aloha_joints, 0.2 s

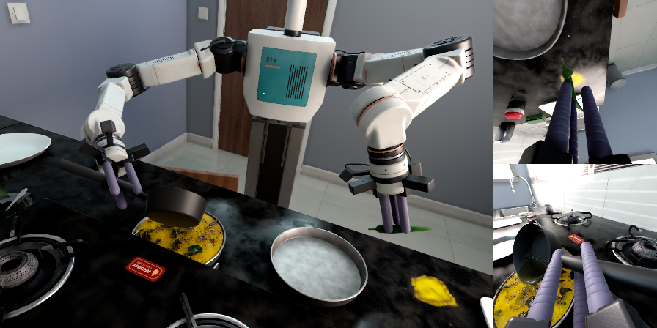R joints 58 61 118 89 133 19 65, 810 -270 148, 77 62 -15, 53 -48 70, 33. L joints 113 30 61 77 -52 -110 -30, 725 280 126, 7 40 -91, -96 28 5, 20. Torso joints 704. Camera 1270 8 518, -87 -9 -49, -15 98 10
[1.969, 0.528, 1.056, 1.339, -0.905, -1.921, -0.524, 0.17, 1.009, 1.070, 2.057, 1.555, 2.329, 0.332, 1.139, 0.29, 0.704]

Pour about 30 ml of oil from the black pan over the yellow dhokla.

[1.970, 0.528, 1.056, 1.340, -0.905, -1.921, -0.523, 0.15, 1.006, 1.069, 2.060, 1.556, 2.332, 0.330, 1.139, 0.00, 0.704]
